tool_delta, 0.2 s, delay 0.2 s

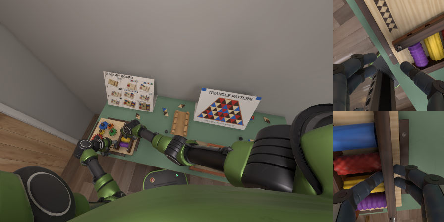R -257 959 307, 5 100 -1, 98 -5 -20, 13, tips 0 -16 145, 12 15 146, -12 15 146. L -371 899 203, 0 100 0, 72 0 70, 37, tips 0 28 145, 12 -27 146, -12 -27 146. Base. Camera 1025, 0 87 48, 100 0 0

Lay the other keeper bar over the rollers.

R500500501500500500508t500496500i500503500m500503500 L500500500500500500499t500500500i500500500m500500500 B500500500
